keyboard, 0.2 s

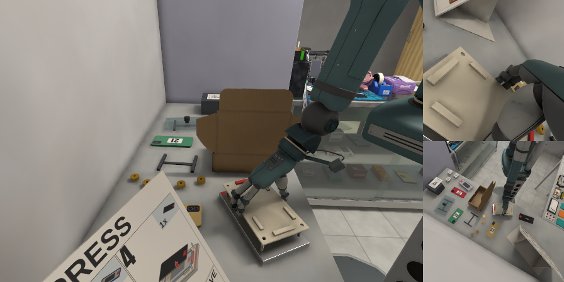R 121 404 414, -5 100 3, -94 -4 -35, 96, tips 13 -20 119, 22 108 121, 3 108 121. Base. Camera 452, 0 49 87, 100 -1 0

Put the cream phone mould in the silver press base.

> f8
